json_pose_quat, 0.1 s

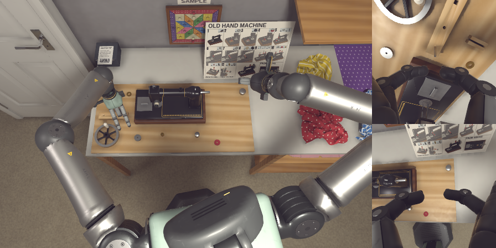R 541 -269 377, 57 0 -82, -13 -99 -9, 28, tips 0 -24 129, 23 99 133, 0 22 131, -23 101 131. L 640 291 123, 0 -1 -100, 99 17 0, 16, tips 0 18 129, 23 -103 129, 0 -16 130, -23 -103 129. Base. Camera 119 55 1199, 34 -5 -94, -18 -98 -1
{"right": {"position": [0.541, -0.269, 0.377], "rotation": [0.022, -0.952, 0.077, -0.296], "gripper": 0.028, "thumb": [0.000, -0.024, 0.129], "index": [0.023, 0.099, 0.133], "middle": [0.000, 0.022, 0.131], "ring": [-0.023, 0.101, 0.131]}, "left": {"position": [0.640, 0.291, 0.123], "rotation": [0.001, 0.645, 0.764, -0.003], "gripper": 0.016, "thumb": [0.000, 0.018, 0.129], "index": [0.023, -0.103, 0.129], "middle": [0.000, -0.016, 0.130], "ring": [-0.023, -0.103, 0.129]}, "base": [0.000, 0.000, 0.000]}

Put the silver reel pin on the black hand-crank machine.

{"right": {"index": [0.023, 0.103, 0.129], "middle": [0.000, 0.021, 0.131], "ring": [-0.023, 0.103, 0.129]}, "left": {"position": [0.639, 0.293, 0.105], "rotation": [0.001, 0.643, 0.766, -0.002], "gripper": 0.015, "thumb": [0.000, 0.017, 0.129], "middle": [0.000, -0.016, 0.131]}}
